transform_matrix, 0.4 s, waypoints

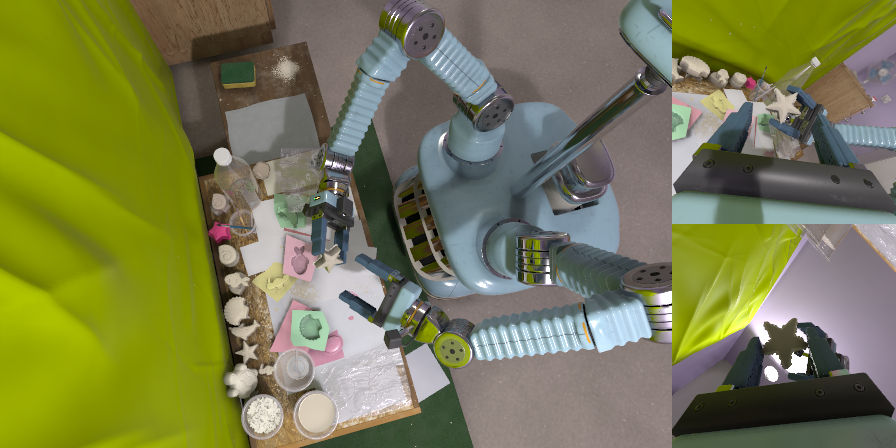R 527 92 210, 30 94 18, -58 33 -74, 57. L 492 157 234, 64 -73 -22, -52 -63 57, 78. Camera 562 266 1118, -7 -25 -97, -97 25 0
right matrix: 0.756 -0.583 0.297 0.527 -0.115 0.329 0.937 0.092 -0.644 -0.743 0.182 0.210; gripper: 0.057
left matrix: 0.559 -0.524 0.643 0.492 0.253 -0.630 -0.734 0.157 0.790 0.573 -0.219 0.234; gripper: 0.078

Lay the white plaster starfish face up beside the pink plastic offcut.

right matrix: 0.711 -0.621 0.330 0.528 -0.076 0.399 0.914 0.088 -0.699 -0.675 0.236 0.214; gripper: 0.051
left matrix: 0.557 -0.524 0.644 0.497 0.253 -0.632 -0.733 0.139 0.791 0.571 -0.219 0.232
